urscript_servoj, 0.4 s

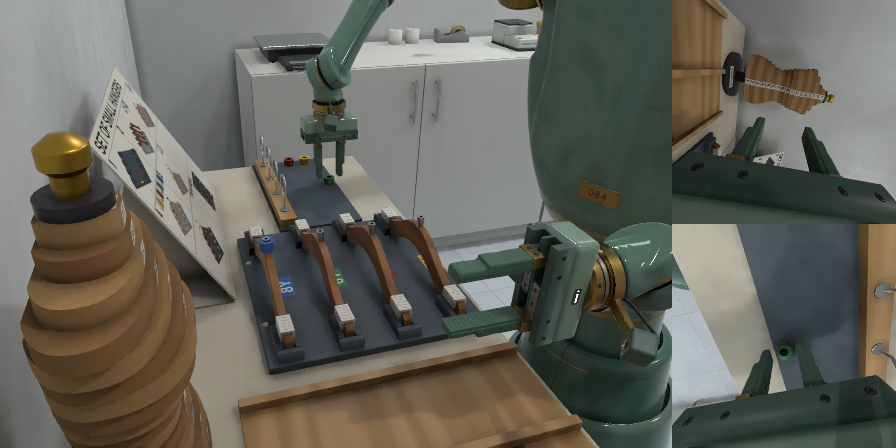R joints 71 99 -107 111 92 -58 -38, 250 -523 36, 0 0 -100, 94 -35 0, 33. L joints 38 37 -68 111 -34 -52 15, 540 78 189, 93 -36 0, 0 0 100, 52. Torso joints 354. Base. Camera 869 322 487, -53 -70 -49, -80 60 0
servoj([1.2428, 1.7342, -1.8714, 1.9364, 1.6094, -1.0086, -0.6716]) # right
rq_move(178) # right
servoj([0.6676, 0.6422, -1.1930, 1.9409, -0.5983, -0.9031, 0.2613]) # left
rq_move(134) # left
set_torso([0.354])
set_base([0.000, 0.000, 0.0000])

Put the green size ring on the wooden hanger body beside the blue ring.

servoj([1.2229, 1.7029, -1.8969, 1.9046, 1.5797, -0.9487, -0.6787]) # right
set_base([0.000, 0.000, 0.0002])
